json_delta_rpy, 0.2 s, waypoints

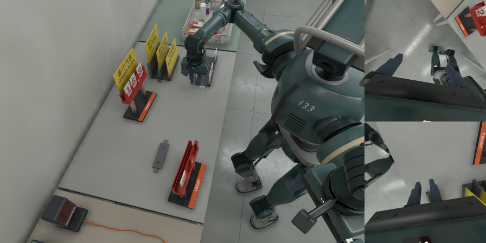R 335 -351 1021, -1 0 -100, 86 -52 -1, 22. L 297 339 1308, 0 0 -100, 0 -100 0, 110. Base. Camera 546 397 1822, -10 -57 -82, -96 26 -7

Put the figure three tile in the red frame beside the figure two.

{"right": {"position": {"x": -53.4, "y": -136.1, "z": -18.8}, "rotation": {"roll": -0.5, "pitch": -0.1, "yaw": -3.4}}, "base": {"forward": -0.3, "left": -0.2, "turn_left": 0.0}}
